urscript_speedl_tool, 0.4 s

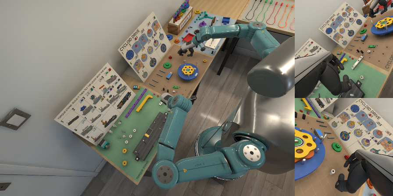R 172 871 809, 0 100 0, -97 0 23, 14, tips 17 26 107, 17 68 108, 6 44 74. L 16 790 375, 0 100 1, 63 0 -78, 10, tips 17 -29 106, 18 -65 107, 6 -43 74. Base. Camera 916, -11 87 47, 99 13 0

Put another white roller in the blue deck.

speedl(in_tool([0.005, -0.001, 0.010, 0.00, 0.00, 0.00]), a=5) # right
rq_move(216) # right
set_thumb([0.000, 0.000, 0.000]) # right
set_index([0.000, 0.000, 0.000]) # right
set_middle([0.000, 0.000, 0.000]) # right
speedl(in_tool([0.000, 0.002, -0.001, 0.00, 0.00, 0.00]), a=5) # left
rq_move(229) # left
set_thumb([0.000, 0.000, 0.000]) # left
set_index([0.000, 0.000, 0.000]) # left
set_middle([0.000, 0.000, 0.000]) # left
set_base([0.000, 0.000, 0.000])
